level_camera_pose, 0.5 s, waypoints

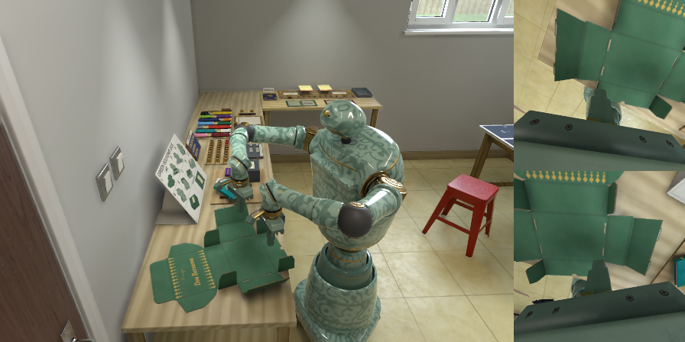R -66 816 1098, -1 100 1, -60 -1 80, 0. L 47 819 911, 0 100 0, -36 0 93, 0. Base. Camera 990, 0 50 86, 100 0 0
R484704525499600501440499580000 L512705478500600500464500593000 B500500500

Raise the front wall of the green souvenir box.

R489705514499600501415498552000 L526703484500600500464500593000
